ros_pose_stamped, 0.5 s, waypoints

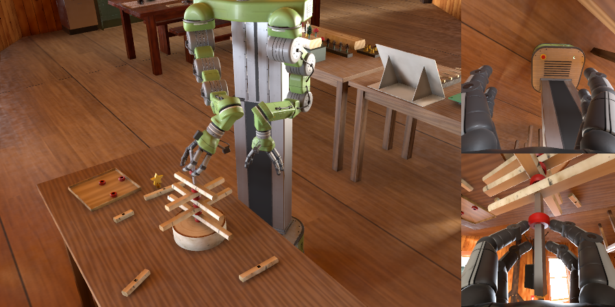R 665 76 292, 44 -47 -77, 73 69 0, 26, tips 18 -19 147, 18 23 147, -18 19 146, -18 -19 147. L 252 173 90, 0 0 -100, 0 -100 0, 126, tips 18 74 147, 18 -74 147, -18 -74 147, -18 74 147. Base. Camera 1846 910 1131, -76 -43 -48, -46 89 -6
right_pose: {position: {x: 0.6654, y: 0.0760, z: 0.2922}, orientation: {x: 0.372, y: 0.863, z: -0.138, w: 0.314}}
right_gripper: {position: 0.0258}
right_thumb: {thumb_x: 0.0181, thumb_y: -0.0190, thumb_z: 0.1468}
right_index: {index_x: 0.0184, index_y: 0.0228, index_z: 0.1466}
right_middle: {middle_x: -0.0184, middle_y: 0.0188, middle_z: 0.1464}
right_ring: {ring_x: -0.0184, ring_y: -0.0185, ring_z: 0.1467}
left_pose: {position: {x: 0.2520, y: 0.1733, z: 0.0899}, orientation: {x: 1.000, y: 0.000, z: -0.001, w: 0.001}}
left_gripper: {position: 0.1261}
left_thumb: {thumb_x: 0.0184, thumb_y: 0.0740, thumb_z: 0.1466}
left_index: {index_x: 0.0184, index_y: -0.0741, index_z: 0.1465}
left_middle: {middle_x: -0.0184, middle_y: -0.0741, middle_z: 0.1465}
left_ring: {ring_x: -0.0184, ring_y: 0.0741, ring_z: 0.1465}
base: {forward: 0.0000, left: 0.0000, turn_left: 0.000}

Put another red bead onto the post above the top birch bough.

right_pose: {position: {x: 0.6654, y: 0.0758, z: 0.2505}, orientation: {x: 0.371, y: 0.863, z: -0.135, w: 0.314}}
right_gripper: {position: 0.0229}
right_thumb: {thumb_x: 0.0181, thumb_y: -0.0180, thumb_z: 0.1465}
right_index: {index_x: 0.0184, index_y: 0.0210, index_z: 0.1469}
right_middle: {middle_x: -0.0184, middle_y: 0.0189, middle_z: 0.1463}
right_ring: {ring_x: -0.0184, ring_y: -0.0179, ring_z: 0.1462}
left_pose: {position: {x: 0.2519, y: 0.1735, z: 0.0899}, orientation: {x: 1.000, y: 0.000, z: -0.001, w: 0.000}}
base: {forward: -0.0005, left: 0.0007, turn_left: 0.000}
